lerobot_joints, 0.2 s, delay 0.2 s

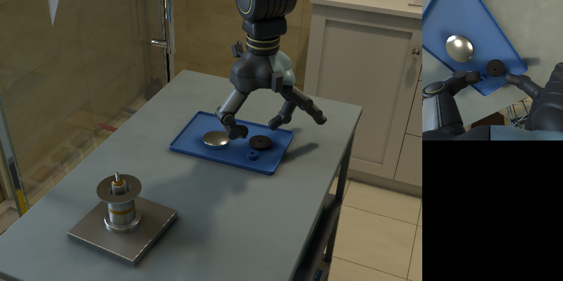R joints -14 45 -24 110 33 31 91, 674 -58 890, 0 -1 -100, -55 -83 1, 47, tips 0 -36 158, 30 125 157, 0 34 160, -30 125 157. Torso joints 577. Camera 289 726 1462, 44 -70 -57, -85 -53 0
{"j1.pos": -13.9, "j2.pos": 45.1, "j3.pos": -24.3, "j4.pos": 110.5, "j5.pos": 33.3, "j6.pos": 31.4, "j7.pos": 90.7, "grip.pos": 31, "thumb_x.pos": 0.0, "thumb_y.pos": -36.2, "thumb_z.pos": 158.2, "index_x.pos": 30.3, "index_y.pos": 124.8, "index_z.pos": 156.9, "middle_x.pos": 0.0, "middle_y.pos": 34.2, "middle_z.pos": 160.1, "ring_x.pos": -30.3, "ring_y.pos": 124.5, "ring_z.pos": 156.7, "t1.pos": 576.9}

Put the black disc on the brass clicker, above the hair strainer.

{"j1.pos": -12.3, "j2.pos": 46.1, "j3.pos": -23.0, "j4.pos": 110.7, "j5.pos": 33.5, "j6.pos": 29.9, "j7.pos": 88.4, "grip.pos": 31, "thumb_x.pos": 0.0, "thumb_y.pos": -36.8, "thumb_z.pos": 158.2, "index_x.pos": 30.3, "index_y.pos": 124.8, "index_z.pos": 157.1, "middle_x.pos": 0.0, "middle_y.pos": 34.3, "middle_z.pos": 160.0, "ring_x.pos": -30.3, "ring_y.pos": 124.7, "ring_z.pos": 156.5, "t1.pos": 576.9}
